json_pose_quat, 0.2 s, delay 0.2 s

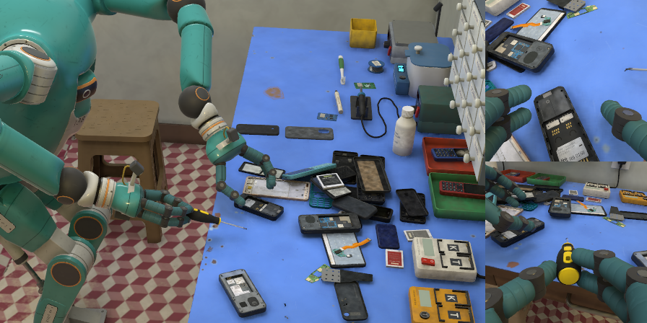R 455 -409 832, 94 18 -30, 22 -97 13, 12, tips 0 -15 145, 12 13 146, -12 16 146. L 590 -297 818, 62 -49 -61, -74 -62 -25, 62, tips 0 40 145, 12 -39 146, -12 -39 147. Camera 684 -1731 1784, -7 85 -53, 100 10 2
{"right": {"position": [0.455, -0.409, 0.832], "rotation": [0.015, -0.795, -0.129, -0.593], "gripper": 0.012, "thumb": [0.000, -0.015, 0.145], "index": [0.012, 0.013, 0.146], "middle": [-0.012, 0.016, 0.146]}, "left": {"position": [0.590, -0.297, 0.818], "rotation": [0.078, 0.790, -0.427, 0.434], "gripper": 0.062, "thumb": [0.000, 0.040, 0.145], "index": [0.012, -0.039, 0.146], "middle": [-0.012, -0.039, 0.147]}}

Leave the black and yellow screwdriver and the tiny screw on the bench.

{"right": {"position": [0.444, -0.399, 0.799], "rotation": [0.020, -0.749, -0.042, -0.661], "gripper": 0.000, "thumb": [0.000, 0.003, 0.137], "index": [0.012, 0.001, 0.141], "middle": [-0.012, -0.003, 0.138]}, "left": {"position": [0.589, -0.316, 0.815], "rotation": [0.097, 0.735, -0.503, 0.445], "thumb": [0.000, 0.039, 0.145]}}
